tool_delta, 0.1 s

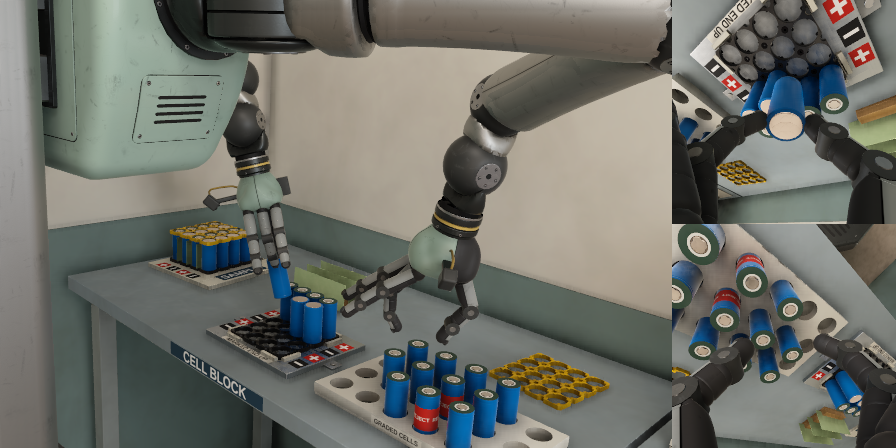R 132 357 871, -18 97 15, -98 -19 1, 47, tips 0 -33 145, 23 102 129, 0 31 146, -23 103 129. L -89 360 1167, 27 96 -11, -3 12 99, 27, tips 0 24 144, 23 -88 141, 0 -20 146, -23 -87 141. Base. Camera 511, 1 25 97, 100 -5 0

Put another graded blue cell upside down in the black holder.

R532474502512512501501t500499500i500500500m500500500r500499500 L502502519491507501485t500489497i500500500m500517494r500503501 B500500500
